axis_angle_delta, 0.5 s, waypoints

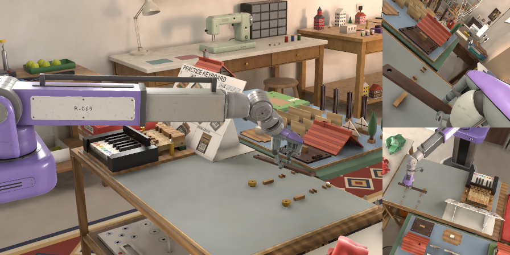R 797 -173 104, -1 -1 -100, 99 10 -1, 0, tips 15 34 122, 16 63 122, 7 32 70, -8 29 65, -17 31 57. Base. Camera -86 -1384 714, 41 86 -31, 90 -44 -4

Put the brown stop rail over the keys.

position: -5.6 15.5 2.3; rotation: 0.80 -0.53 -0.28 2.1; gripper: 0.1; thumb: 0.1 1.3 -0.5; index: 0.2 -1.3 -0.3; middle: 0.0 0.0 0.0; ring: 0.0 0.0 -0.1; little: 0.1 -0.1 0.1
base: 0.0 0.0 0.0
